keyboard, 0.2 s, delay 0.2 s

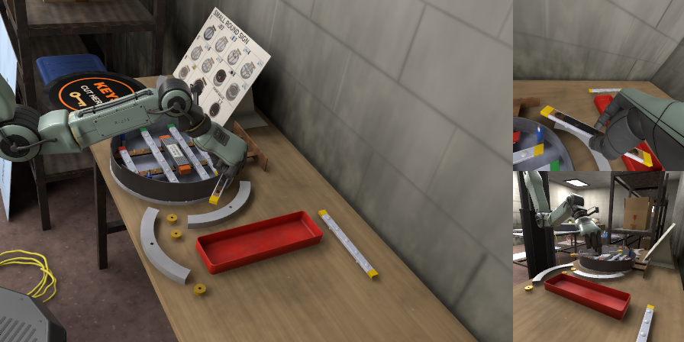R 47 775 1044, 7 96 26, 97 0 -25, 4, tips 19 40 148, 21 72 150, 8 54 75, -13 52 67. Base. Camera 908, 9 59 80, 99 -16 0

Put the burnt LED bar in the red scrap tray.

> d22 f4 s28 e11 x4
